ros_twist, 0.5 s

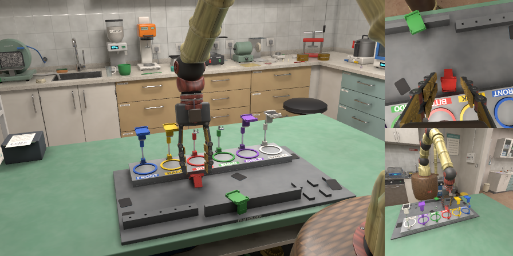R 639 9 67, -22 8 -97, 31 95 0, 54. Base. Camera -114 394 483, 84 -42 -34, -46 -89 -3

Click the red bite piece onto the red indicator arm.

twist: {linear: {x: -0.006, y: 0.000, z: -0.035}, angular: {x: -0.01, y: -0.01, z: -0.01}}
gripper: {position: 0.054}
cmd_vel: {linear: {x: 0.000, y: 0.000}, angular: {z: 0.000}}
